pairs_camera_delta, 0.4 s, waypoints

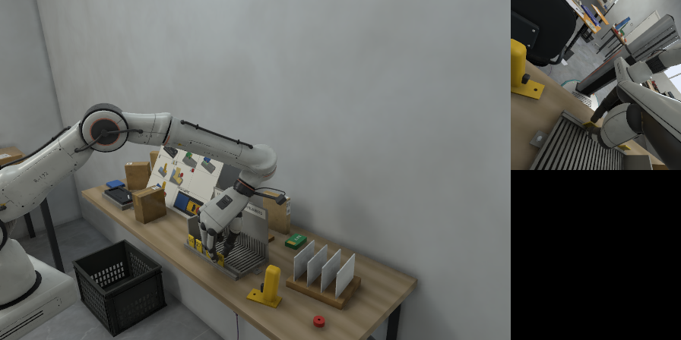R -103 243 1060, -11 88 47, -78 22 -59, 2, tips 22 49 177, 23 82 179, 9 63 92, -15 59 82, -31 58 74. Base. Camera 643, -3 -94 -35

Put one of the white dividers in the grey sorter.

position x=+0 y=-10 z=-4 rotation rx=+0.0 ry=-0.2 rz=+0.0 grip=+2 thumb thumb_x=+0 thumb_y=-2 thumb_z=+0 index index_x=-1 index_y=+3 index_z=+0 middle middle_x=-1 middle_y=+0 middle_z=+10 ring ring_x=+0 ring_y=-2 ring_z=+9 little little_x=+1 little_y=-1 little_z=+6
